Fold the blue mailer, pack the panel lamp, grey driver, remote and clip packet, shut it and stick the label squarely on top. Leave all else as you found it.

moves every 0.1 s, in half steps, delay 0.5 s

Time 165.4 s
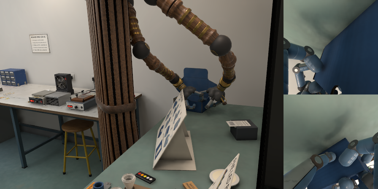C516 R611648671458584535424446537016t500503676i534500632m498539628r387500677e601530571 L600647670562570465462566564017t500502680i533500632m500465632r466500632e498536635

R483526505498508495500e496506500 L493498502
R486526503498510495500 L492498504i501500499m502502500
R486528503496512494500 L492500504t500498499i502499500
R488528504496512494500 L493500506t500502501i502499501
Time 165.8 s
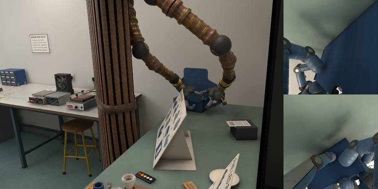C516 R611648671458584535424446537016t500503676i534500632m498539627r387500677e601530571 L600647670562570465463566565016t500500679i532501632m499465632r466500632e497537635

R490528503496510494500 L493500508t500507504
R492528504496510494500 Lt500507504
R492528504496512494500 Lm501500499
hold
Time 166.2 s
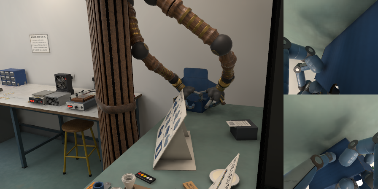C516 R611648671462585537426448542016t500504676i534500632m499539626r387500677e601529569 L599646670562569464464567565007t500492674i532501631m500466632r466500632e496537635

hold
hold
Rr505500501
L497500501
